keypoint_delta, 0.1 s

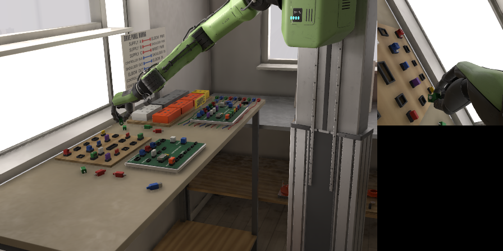R -273 455 1572, -18 89 41, -97 -23 7, 2, tips 14 38 124, 24 60 126, 6 50 123, -10 42 58. Base. Camera 545, -1 30 95, 100 4 0

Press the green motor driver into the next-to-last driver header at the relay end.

R514500489484494507492498498t503509498i498490497m500499500r500501498
